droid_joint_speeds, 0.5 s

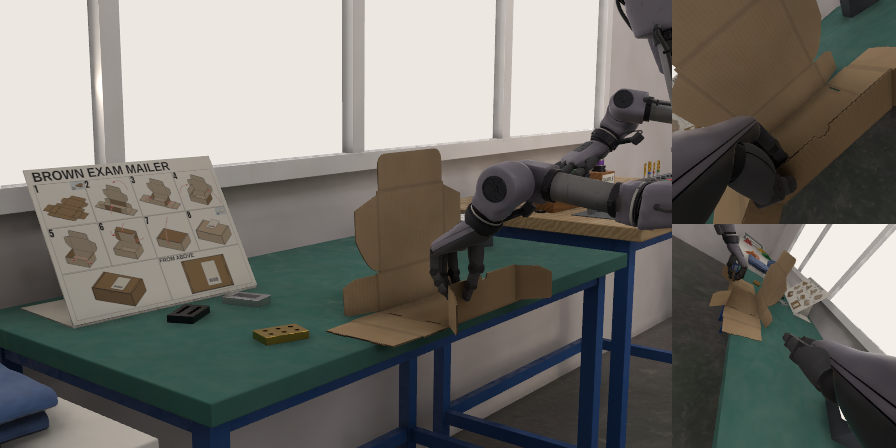R joints -7 46 114 73 -67 -42, 414 -347 952, 4 6 -100, 56 83 7, 29, tips 55 104 74, 30 143 97, 5 154 102, -20 144 98, -44 122 85. L joints -23 -2 120 3 -62 -8, 342 252 855, -3 0 -100, -99 11 3, 2, tips 16 -36 124, 21 -54 126, 5 -53 125, -11 -51 122, -29 -50 108. Torso joints 556. Base. Camera -475 1528 1221, 65 -75 -16, -76 -65 0

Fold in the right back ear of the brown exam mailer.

[0.00, 0.00, 0.00, 0.00, 0.00, 0.00, 0.69, 0.000, 0.000, 0.000, 0.000, 0.000, 0.000, 0.000, 0.000, 0.000, 0.000, 0.000, 0.000, 0.000, 0.000, 0.000, 0.00, 0.00, 0.00, 0.00, 0.00, 0.00, 0.75, -0.002, 0.017, 0.001, 0.003, -0.021, -0.001, 0.000, -0.022, 0.000, -0.004, -0.029, 0.000, -0.006, -0.030, 0.002, 0.000, 0.000, 0.000, 0.000]
